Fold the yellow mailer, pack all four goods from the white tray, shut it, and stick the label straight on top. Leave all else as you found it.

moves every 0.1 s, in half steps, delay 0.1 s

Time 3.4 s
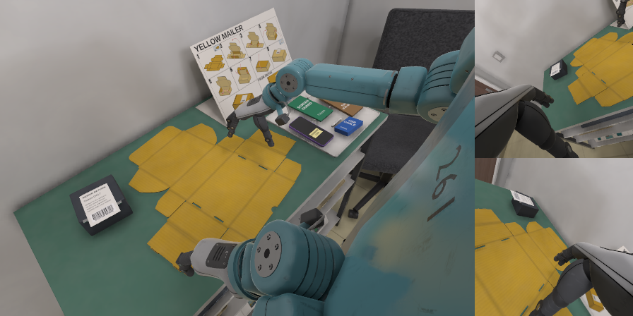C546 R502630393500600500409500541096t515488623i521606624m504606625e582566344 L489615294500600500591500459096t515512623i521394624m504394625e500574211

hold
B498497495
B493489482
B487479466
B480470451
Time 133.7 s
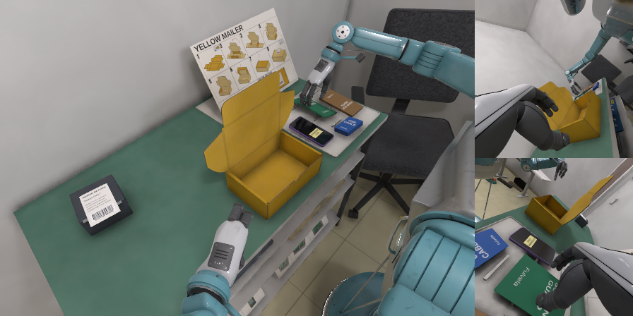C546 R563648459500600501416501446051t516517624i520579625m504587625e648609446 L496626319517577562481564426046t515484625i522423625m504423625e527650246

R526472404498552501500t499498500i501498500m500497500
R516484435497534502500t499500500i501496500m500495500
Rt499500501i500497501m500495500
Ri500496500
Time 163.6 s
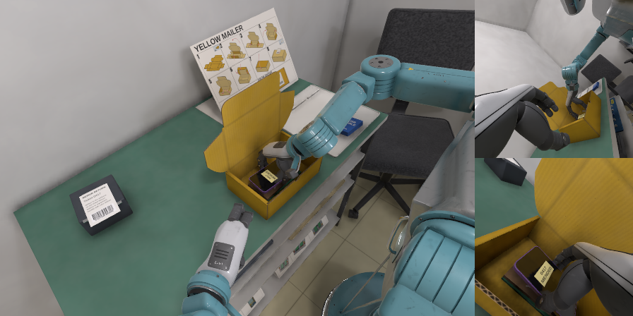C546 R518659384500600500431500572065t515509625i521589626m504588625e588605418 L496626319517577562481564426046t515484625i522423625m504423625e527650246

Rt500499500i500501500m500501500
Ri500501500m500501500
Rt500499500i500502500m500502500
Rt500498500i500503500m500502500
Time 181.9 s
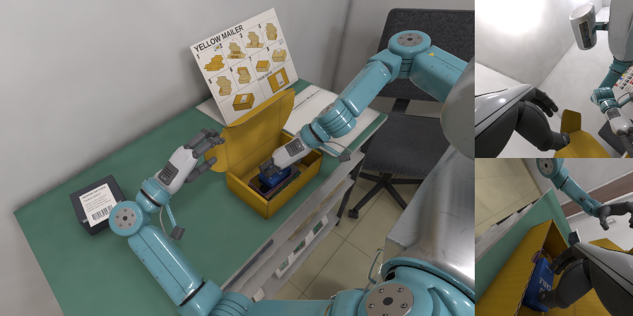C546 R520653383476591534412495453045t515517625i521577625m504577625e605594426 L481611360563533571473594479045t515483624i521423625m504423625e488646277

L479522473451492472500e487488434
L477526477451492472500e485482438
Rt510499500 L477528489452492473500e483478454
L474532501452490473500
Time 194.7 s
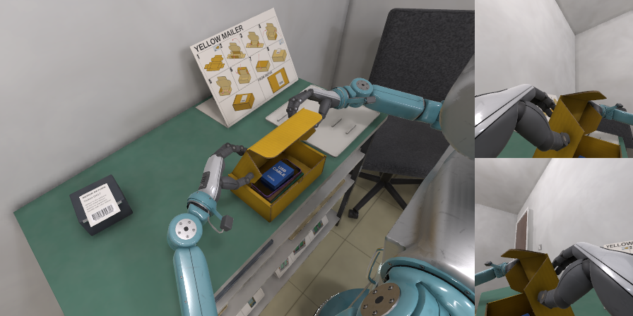C546 R539629404440538430429435526046t515516625i521578625m504577625e651641413 L499629366573538557523565427046t515483624i521422625m504423625e490647257

R520544477538498536500i500497500e498556443 L523544477538502536500
R518542481535500533500t500501499e494548449 L518542481535500533500
R509524492517500517500 L508524491i500502501
R503502503500498500500 L497502497500502500500t500499501
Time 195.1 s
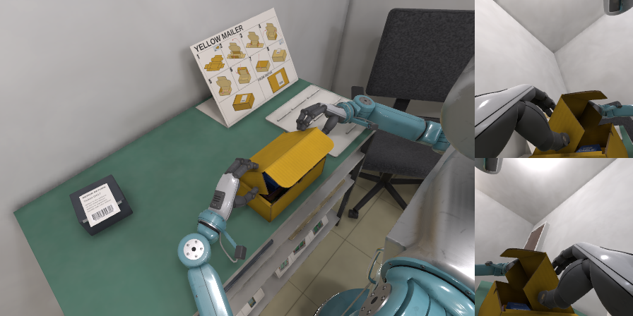C546 R544638400429539442450413503046t515517624i521578625m504577625e652653400 L503638361562539569501587450046t515483624i521422625m504423625e503658256

Ri500497500 L496494501i500503500
Rt500500501
R500500500499500499500t500499501 Lt500500499
hold
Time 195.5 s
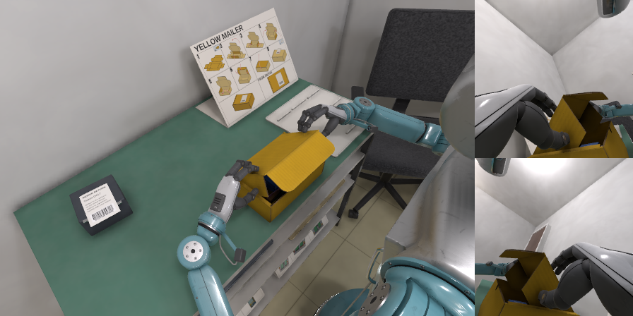C546 R544638400430539440449414504044t515517624i521576626m504577625e652653401 L503637361563539567502586448044t515483625i521424626m504423625e502657257

Ri500499500
Li499500500
hold
L499500499
R501500499 L500500497
Li501499499
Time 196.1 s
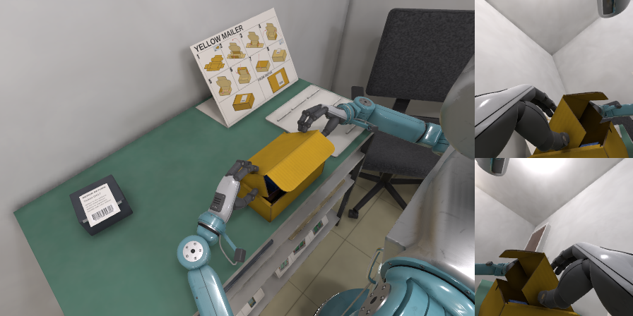C546 R544638400430539440449414505045t515516625i521576626m504577625e652653401 L503637361563539567502586448044t515483624i520424626m504423625e502657257

hold
Li501500500
Ri500499500
L481496488t500506500i500494500m500494500
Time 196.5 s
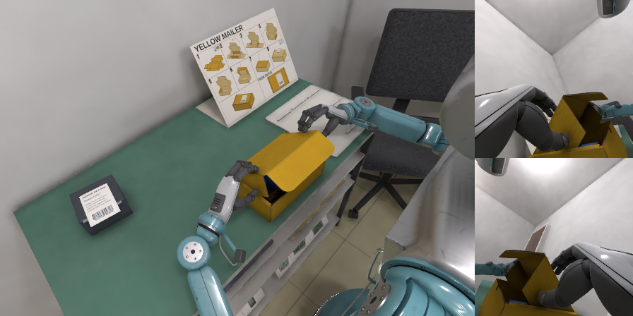C546 R544637400430539440449414505045t515516625i521576626m504577625e652653401 L503637361563539567502586448045t515483624i521423625m504423625e502657256

Ri501500499 L446488470t500512500i500489500m500488500
R500500500 L431484471486496491500t500515500i500486500m500486500
L441484497465492475500m500490500e452452476
Ri500499500 L454486517448488463500e440438478
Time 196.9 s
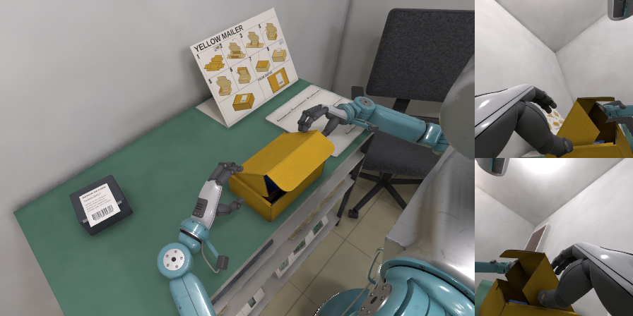C546 R544638400430539440449414505046t515516625i522577625m504577625e652653401 L491635357564542564511578439073t515497624i521409625m504409625e495651253

L455488524443486460500e440430484
L456490526443484460500e441426494
L456490526444484461500e445424504
Ri499498500 L457492527444484461500
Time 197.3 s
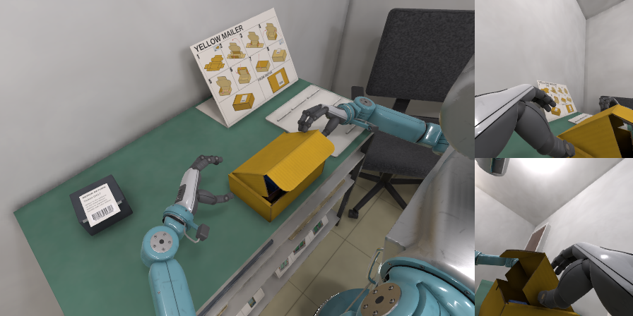C546 R544638400430539440449414505046t515516625i522577625m504577625e652653401 L483633361571546554534545417076t515499624i521408625m504408625e486640251

L460494530443484460500
L470504535443484460500
L485514540443486460500
L502520541444486461500
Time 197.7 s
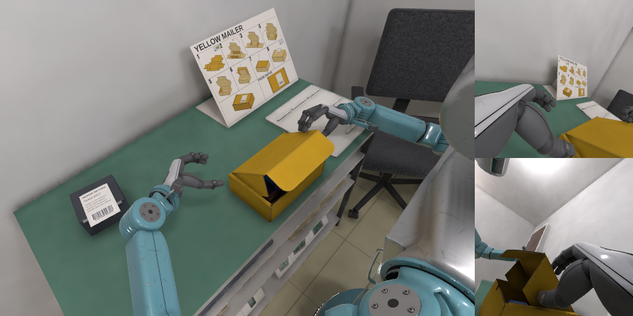C546 R544637400430539440449414505046t515516625i521577625m504577625e652653401 L476633368581543541549489414076t515499624i521408625m504408625e475625262

L513524539444484461500
L521528535444484461500
Ri500498501 L524530533443486460500
L535526539455488470500
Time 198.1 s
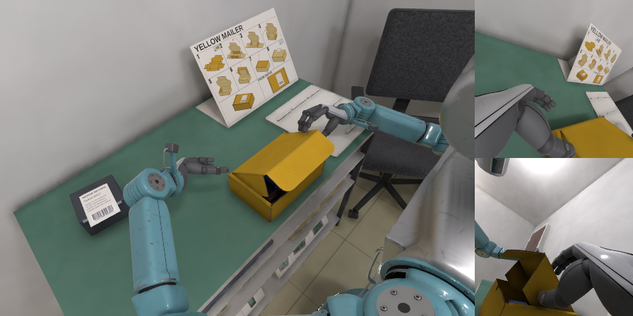C546 R544637400430539440449414505046t515516625i521577625m504577625e652653401 L479638375587535534548447431076t515499624i521408625m504408625e473621271

L557524549478494487500e504496547
L572522554
L576520555
Ri501498499 L563516538
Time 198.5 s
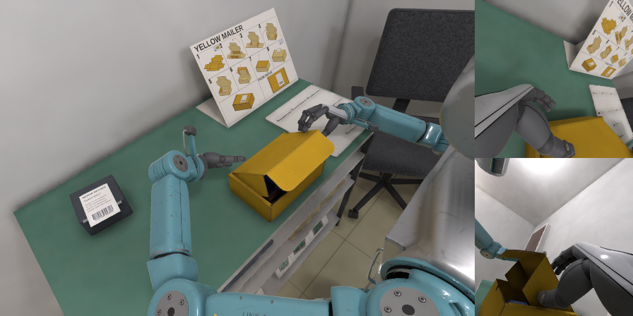C546 R544637400430539440449414505046t515516625i521577626m504577625e652653401 L492643386589531533545432442076t515499624i521408625m504408625e474620283

L542506505504500502500
R515494516 L522502486505500503500
R540486545 L508502488
R545458551510498502500 L503500497
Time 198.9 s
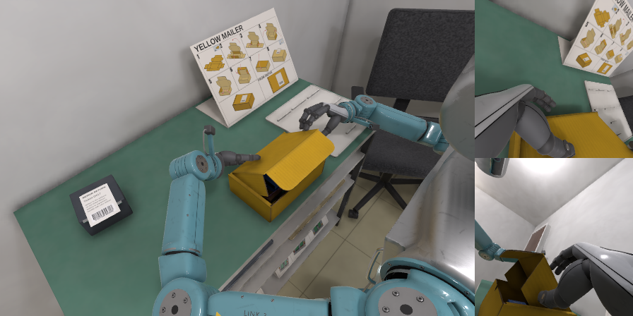C546 R546637403430539440449414504045t515516625i522576625m504577625e652652401 L500645387589532533546434440076t515499624i521408625m504408625e475622284

R524416527528494507500i499501500e506452546
R501394489543490510500e491444556
R490398458546490510500e483448553
R481422431546490510500e478460541 Lt499500501
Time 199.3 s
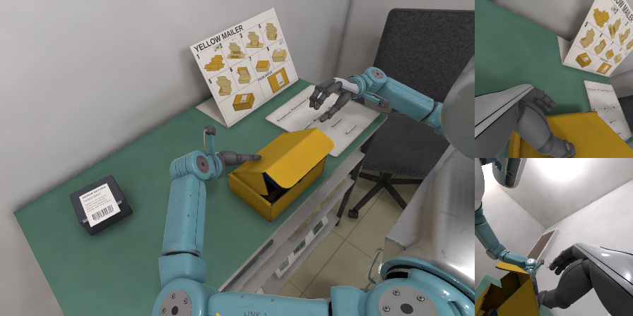C546 R550617404431550448454414478045t515516625i521576625m504577625e653641412 L500645387589532533546434440076t516499624i521408625m504408625e475623283

R473454404546490510500e473472530
R466480386546490513500e463480525 Lt498499500
R459500381546490513500 Lt498499500
R450514387543490510500
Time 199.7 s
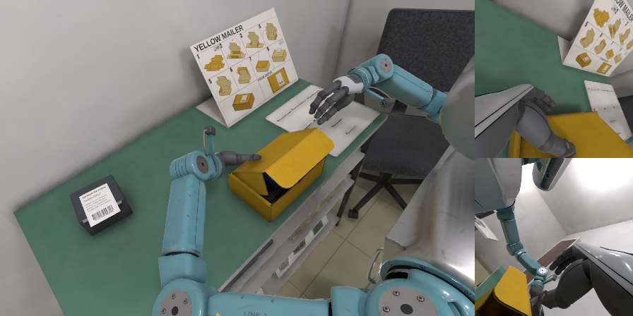C546 R543612382430561463463424446045t515516625i521576625m504577625e645635418 L500644387589532533546434440076t516499625i521408625m504408625e475623283

R444526392541490509500
R441532397528492507500
R438532403512496505500 Lt497499500
R450524426
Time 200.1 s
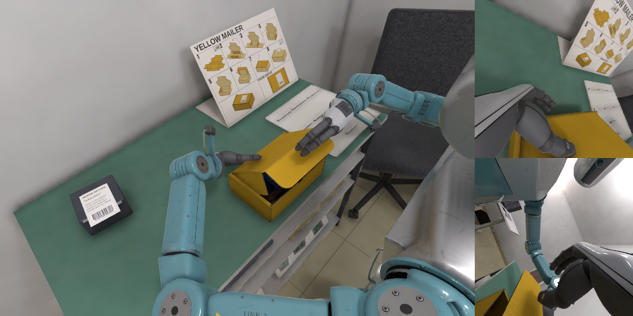C546 R530618361428564472470436429045t515516625i521576625m504577625e626636419 L500644387589532533546434440076t516499625i521408625m504408625e475623283

R475512463 Lt497499499
hold
hold
R500500500 Lt497499500
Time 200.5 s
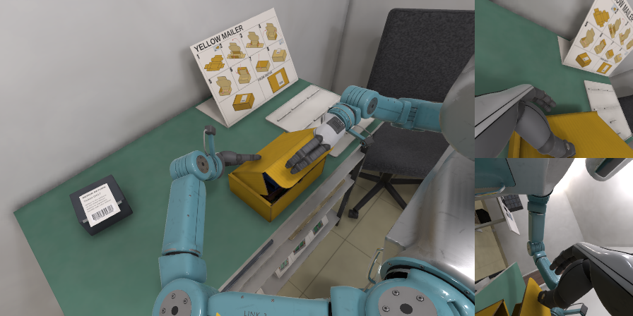C546 R527620356428564472470436429045t515516625i521576625m504577625e622638418 L500644387589532533546434440076t516499624i521408625m504408625e475623283

R503512497 L504502496
R509532495 L511502488500498500500t496499500
R507544499501498499500 L514500485
R497544508 L509500492501498501500t496501500
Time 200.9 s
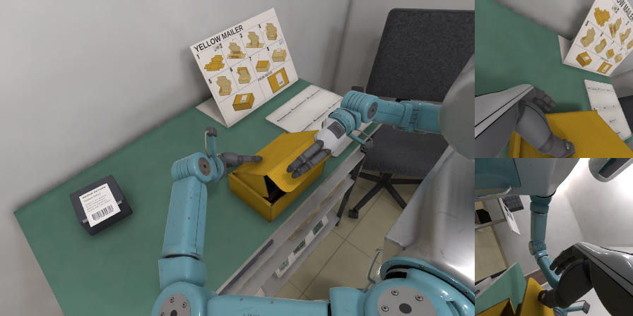C546 R528625356428564472471436429044t515518624i521576625m504577625e625640417 L501644385589532534546434441075t515497624i521408625m504408625e475623281

R488536513
R485526516 L503502500500500500500
R485522513t499497500
R487522512t498496500 L501502499503500503500t499501500m500501500
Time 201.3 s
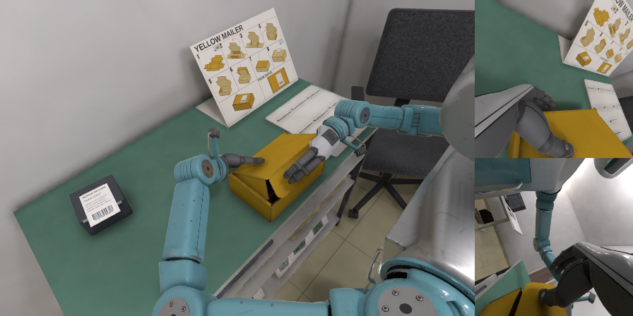C546 R526631358429564472471436429042t517520624i521576625m504577625e626642416 L502645385588532535547434441076t513498624i521408625m504407625e475623280

R490522509t498495500 L501502499507500505500t500501500
R491526505t497494500 L502502496509500508500t501501500
R496530501t496493500 L504504496514500509500t501500500
R501532499t496492500 L506506495516500512500t501500500m500502500
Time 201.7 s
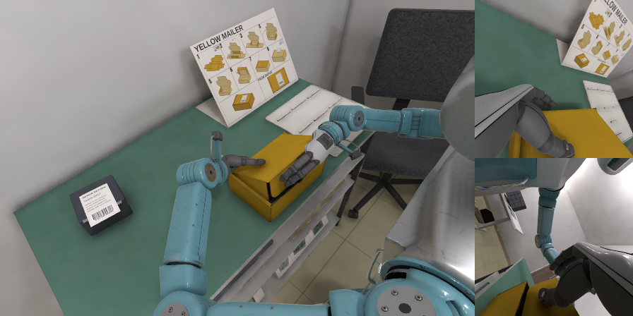C546 R525636359429564472471436429042t517520624i521576625m504577625e627644414 L502645384586534537550441436077t514499624i521408625m504407625e475624278

R507526493 L505506493515500511500
R509514489t495493501 L504506496512500511500e500500482
R508504491 L503506497509500508500m499502500
L503504497
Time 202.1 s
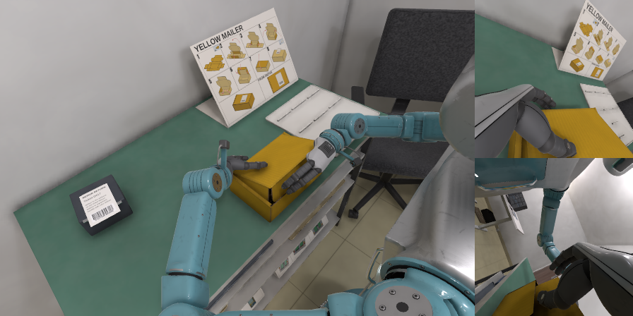C546 R527640357429564472471436429047t515515625i521576625m504577625e630646412 L503646383584537541554452431076t518499625i521408625m504408625e475625274

Lt496500499
hold
Rt496498500 Lt495500500
R509488498 Lt494500500
R525472486500502500500
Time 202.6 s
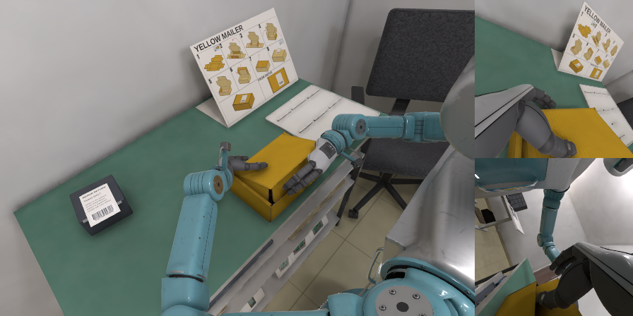C546 R527640357429564472470436429047t515515625i521576625m504577625e630646413 L503646383584536541555452431076t518499624i521408625m504408625e475625274

R529450490t498500499 Lt493499500
R518428514t502503499
R493442549491500492500t503503500 Lt493499500
R464486586473500476500
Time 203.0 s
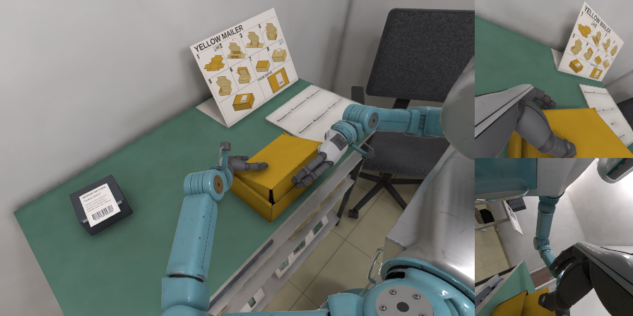C546 R531628358429565472469436429046t513515624i521576625m504577625e630640417 L503646383584536541554452431076t517499625i521408625m504408625e475625274

R464526583462500464500 Lt493499499
R485550546457500461500 Lt493499499
R504558513466500468500 L498500504496502498500m501501500
R506554500 L489496512488502492500t501500500
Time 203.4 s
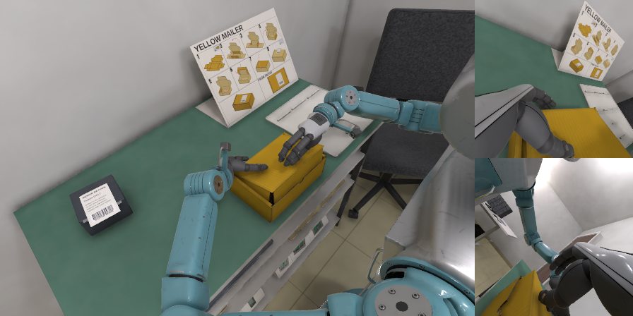C546 R527634371446570453452429448043t514519624i521576625m504577625e629642416 L503646383584537540554452431075t510498624i521408625m504408625e475625274

R504540496497500497500t501497500 L489494515487502488500t505500500
R503526497 Lt505500501m500499500
R507490507502508496500t502496500 L493490504502502511500
R516444521505520490500 L486474505512504535500
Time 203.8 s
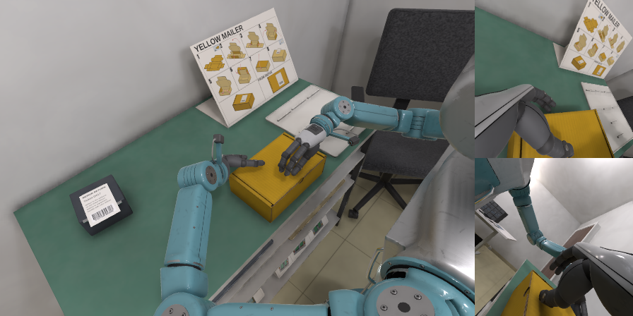C546 R528641371449570451450429451043t514519624i521576625m504577625e630644414 L502646385586534537550444434075t514498624i521408625m505409625e475624278

R534424542509528489500t500498500e550422550 L480462505517504549500t501500500
R559442563509530489500t499501500 L475462499518506553500
R572462575508530488500 L474468489519506555500
R576470579508530488500 L474472480519506555500
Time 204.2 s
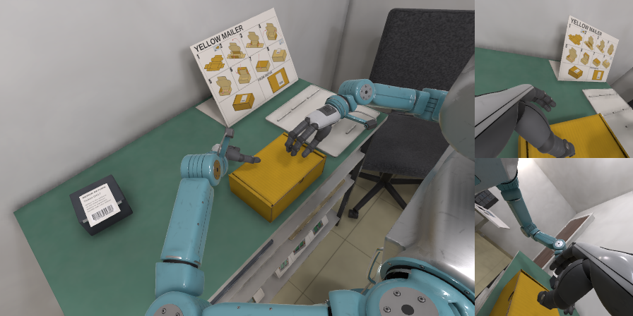C546 R537629382447578466434437459046t515516624i521576625m504577625e647627422 L496639386570559539563474427075t515498625i521408625m504408625e473618275

R557476561506524489500 L476478473518506553500
R527490530 L478482469518506553500
L478486466518508553500
R499502501500500500500 L478488466518508553500e500490449
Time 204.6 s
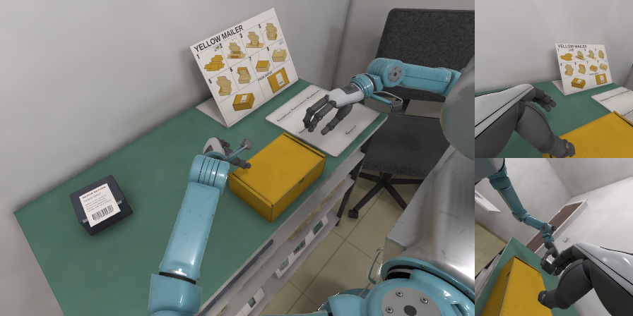C546 R547625393448582476425443467045t515517624i521576625m504577625e657620422 L490635380544577547563511423076t515498624i521408625m504408625e472615266

L478488466518506553500
L479488465520506552500
L479490465518506553500
L479490465518506553500
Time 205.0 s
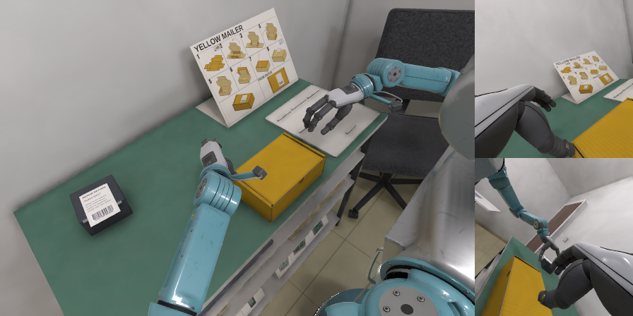C546 R547625393447582476425442467045t515517624i521576625m504577625e657620422 L485633373518581555550541424076t515498624i521408625m504408625e473615257

L478490466518508553500
L478492466518508553500
L485494474515506541500
L492498488507502520500
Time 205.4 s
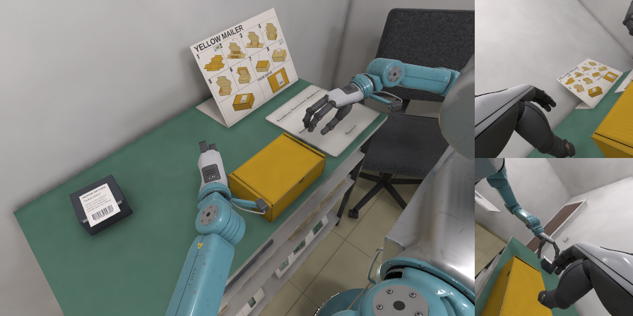C546 R547625393447582476425442467045t515517624i521576625m504577625e657620422 L479630366486573567521568430076t515498624i521408625m504408625e477616244

R500500500
hold
hold
L488502492500498500500t500495500i500506500m500506500
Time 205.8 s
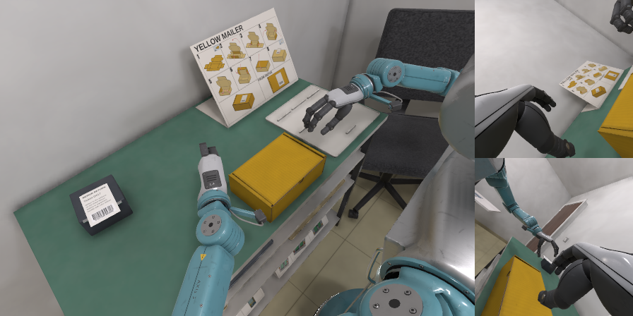C546 R547625393448582476425442467045t515517624i521576625m504577625e657620422 L478630365483571569517571431076t515498624i521408625m504408625e477617243

L473502481503494500500t500489500i500512500m500511500
L450504465504488502500t500489500i500512500m500512500
L429506451505484503500t500489500i500512500m500512500
L414506443508482503500t500490500i500512500m500512500
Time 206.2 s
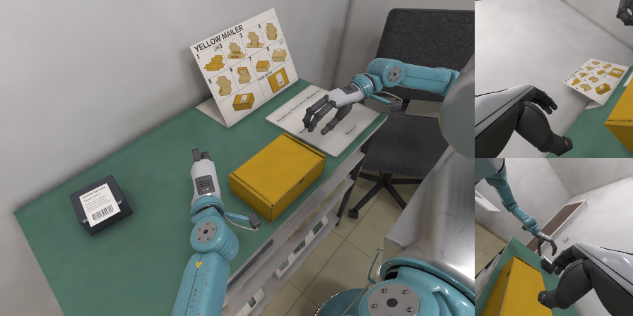C546 R547625393447582476425442467045t515517624i521576625m504577625e657620422 L470630359478569569520572434053t515488625i521420625m505419625e480615236

L409508439508482503500t500491500i500512500m500512500e523480453
L407508438508480503500t500490500i500505500m500505500
L407508438508480503500t500495500
L407508438508480503500t500493498i499506498m500503499
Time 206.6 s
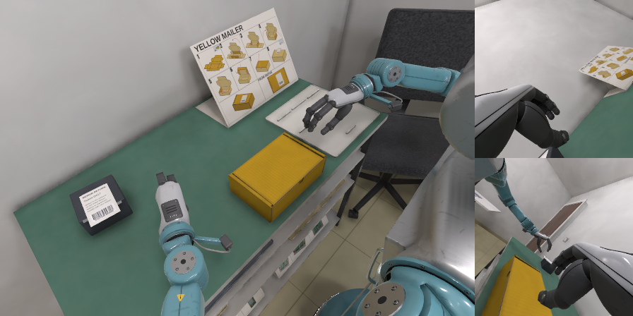C546 R547625393447582476425442467045t515517624i521576625m504577625e657620422 L452632348468565569526576441032t515478625i521432625m505431625e484612229

R500500500 L407508438508480503500t500499500i500502500m500502500e517502477
L411508440508480503500t500495499i500503500m500501500
L421506447507482505500t501484496i500508498m500504499
L443506460505486503500t500498500i500501500m500501500
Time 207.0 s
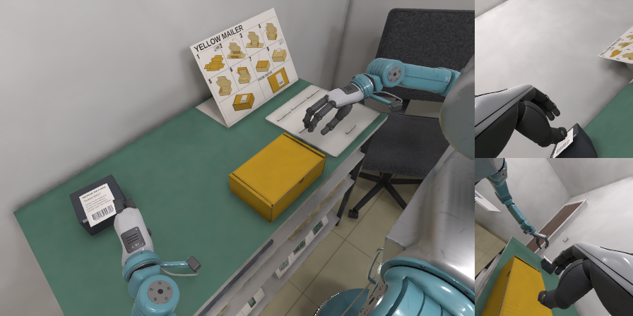C546 R547625393447582476425442467045t515517624i521576625m504577625e657620422 L430633333456559567533581451022t516471624i521435625m505433625e488615224

L465504475503492500500t499505502i500496501
L482500486
Lt500504501
L500500500
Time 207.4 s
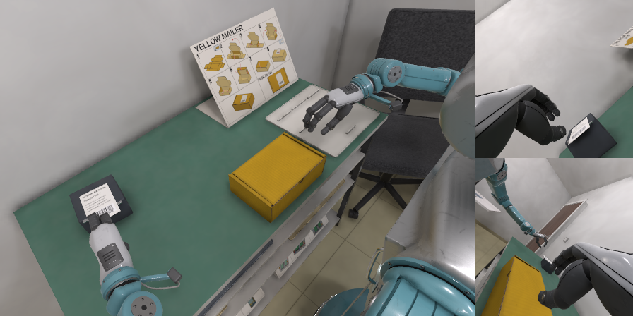C546 R547625393447582476425442467045t515517624i521576625m504577625e657620422 L423634328452558566535582454023t515472625i521434625m505434625e489618223

hold
hold
Le504516502
Le511532503
Le512534505
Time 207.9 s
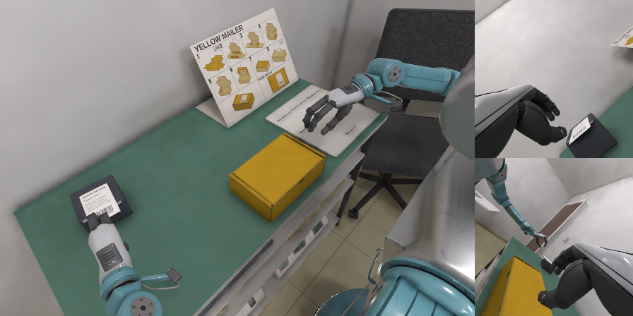C546 R547625393448582476425442467045t515517624i521576625m504577625e657620422 L423634328452558566535582454024t515472625i521433625m505434625e490621224

L500500500e510528505
Le507524505
hold
Le507518505
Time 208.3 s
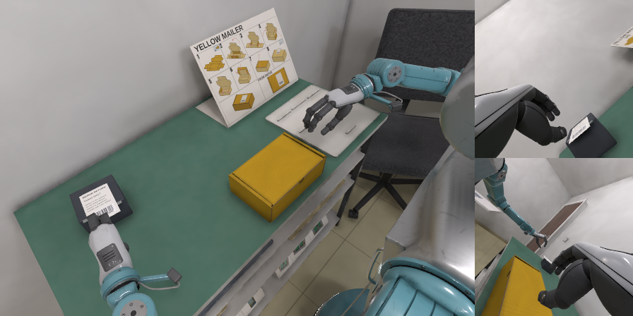C546 R547625393448582476425442467045t515517624i521576625m504577625e657620422 L423634328452558566535582454024t515472625i521433625m505434625e492625224

hold
Le507520505
hold
Le507516505
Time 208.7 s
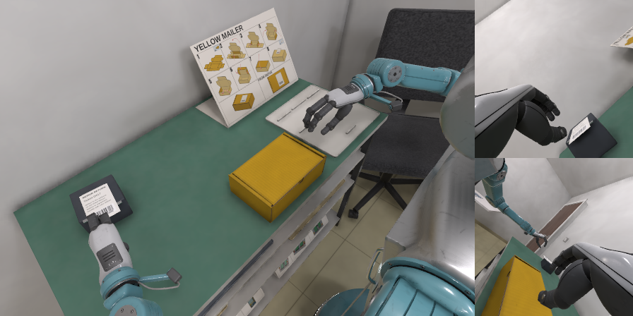C546 R547625393448582476425442467045t515517624i521576625m504577625e657620422 L423634328452558566535582454024t515472625i521433625m505434625e493629225

hold
Le507518507
hold
Le508520509
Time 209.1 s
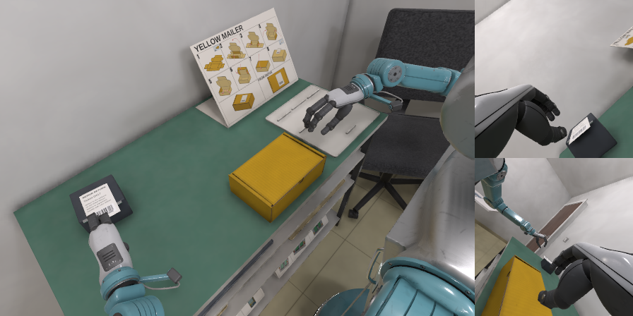C546 R547625393448582476425442467045t515517624i521576625m504577625e657620422 L423634328452558566535582454024t515472625i521433625m505434625e495632227

hold
Le511526512
Le512534516
hold
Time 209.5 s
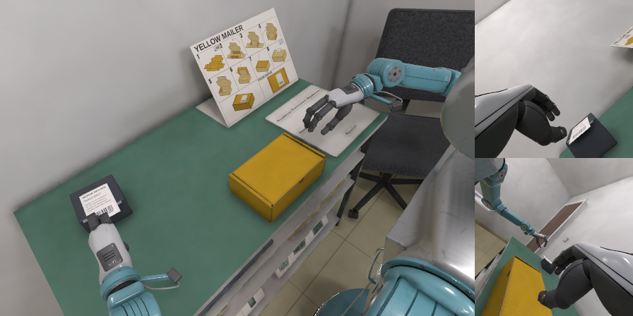C546 R547625393447582477425442467045t515517624i521576625m504577625e657619422 L423634328452558566535582454024t515472625i521433625m505434625e496636228

hold
hold
hold
L497504503
